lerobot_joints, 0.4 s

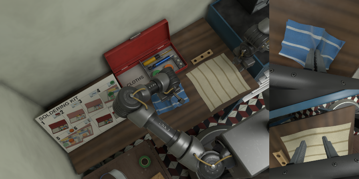R joints 112 29 -123 132 -58 0 97, 402 -196 68, 0 7 -100, -100 1 0, 44. L joints 108 27 -121 121 -62 3 2, 446 201 54, 0 0 -100, -3 100 0, 4. Torso joints 726. Base. Camera 76 415 1428, 35 -6 -94, -49 -86 -13
{"right_j1.pos": 111.8, "right_j2.pos": 29.3, "right_j3.pos": -122.6, "right_j4.pos": 131.6, "right_j5.pos": -57.6, "right_j6.pos": 0.2, "right_j7.pos": 97.5, "right_grip.pos": 40, "left_j1.pos": 108.4, "left_j2.pos": 26.8, "left_j3.pos": -121.4, "left_j4.pos": 121.2, "left_j5.pos": -62.2, "left_j6.pos": 2.5, "left_j7.pos": 2.1, "left_grip.pos": 3, "t1.pos": 726.0, "forward.pos": 0.0, "left.pos": 0.0, "turn_left.pos": 0.0}

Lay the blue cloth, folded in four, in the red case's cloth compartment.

{"right_j1.pos": 111.8, "right_j2.pos": 29.3, "right_j3.pos": -122.6, "right_j4.pos": 131.6, "right_j5.pos": -57.6, "right_j6.pos": 0.2, "right_j7.pos": 97.5, "right_grip.pos": 40, "left_j1.pos": 112.5, "left_j2.pos": 27.6, "left_j3.pos": -119.3, "left_j4.pos": 122.7, "left_j5.pos": -64.0, "left_j6.pos": 7.0, "left_j7.pos": 3.3, "left_grip.pos": 4, "t1.pos": 726.0, "forward.pos": 0.0, "left.pos": 0.0, "turn_left.pos": 0.0}
